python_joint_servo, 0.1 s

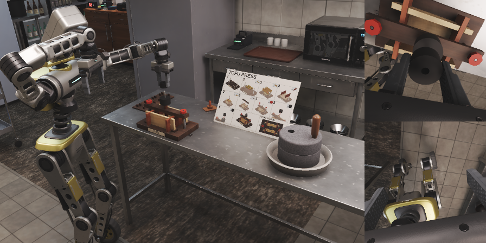R joints 150 43 -108 112 -42 97 -114, 302 -157 1260, 0 0 -100, 0 -100 0, 110. L joints 89 59 -71 102 -86 108 -64, 431 294 1103, -1 0 -100, 95 -30 0, 40. Torso joints 466. Base. Camera 1059 -1357 1760, -28 85 -45, 96 28 -6
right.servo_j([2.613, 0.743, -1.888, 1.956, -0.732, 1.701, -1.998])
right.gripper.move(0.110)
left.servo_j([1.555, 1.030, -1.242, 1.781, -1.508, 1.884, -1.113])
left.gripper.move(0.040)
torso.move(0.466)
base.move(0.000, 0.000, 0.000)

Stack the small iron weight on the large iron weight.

right.servo_j([2.612, 0.744, -1.888, 1.959, -0.732, 1.699, -1.997])
left.servo_j([1.601, 1.005, -1.303, 1.773, -1.489, 1.856, -1.091])
left.gripper.move(0.030)
